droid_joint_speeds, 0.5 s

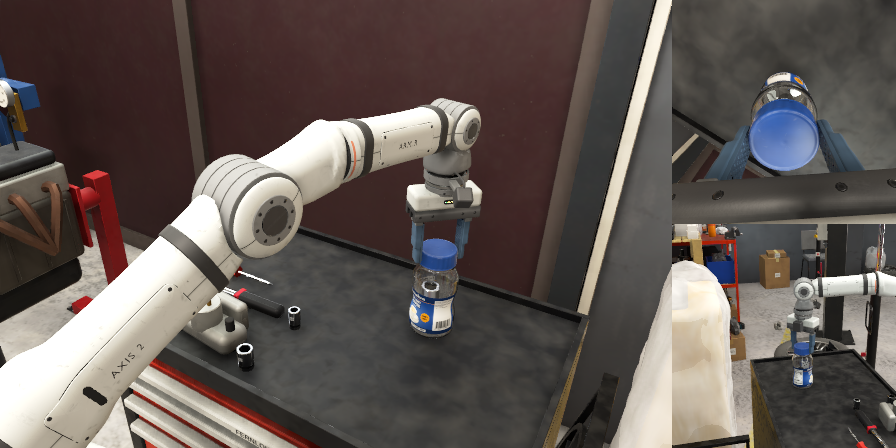R joints -65 54 40 0 85 122, 362 649 1143, 0 1 -100, -84 -54 0, 63. Torso joints 584. Camera 493 -155 1621, -32 82 -47, 93 37 0

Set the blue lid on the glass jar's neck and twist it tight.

[0.00, 0.02, 0.00, 0.00, -0.02, 0.16, 0.51, -0.001]
